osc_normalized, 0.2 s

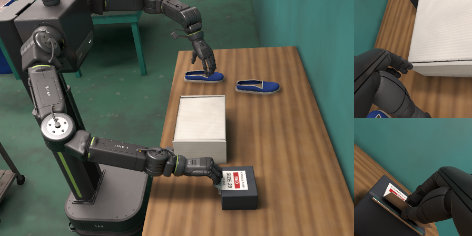R 641 -449 98, 55 4 -83, 83 5 55, 0, tips 13 33 106, 18 44 106, 4 45 106, -11 42 103, -23 43 92. L 573 22 204, -10 12 -99, -64 76 16, 81, tips 13 11 103, 17 -89 104, 4 -90 105, -11 -90 102, -24 -88 86. Base. Camera 667 -1109 895, -15 76 -64, 99 10 -10

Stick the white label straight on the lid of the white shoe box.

[0.010, 0.000, 0.051, -0.006, -0.056, 0.000, 1.00, 0.026, 0.156, -0.110, -0.012, -0.088, -0.054, 0.000, -0.045, -0.029, 0.000, -0.008, -0.003, 0.000, -0.006, 0.000, 0.000, 0.000, 0.000, 0.000, 0.000, 0.000, -1.00, 0.000, 0.000, 0.000, 0.000, 0.000, 0.000, 0.000, 0.000, 0.000, 0.000, 0.000, 0.000, 0.000, 0.000, 0.000, 0.000, 0.000, 0.000]
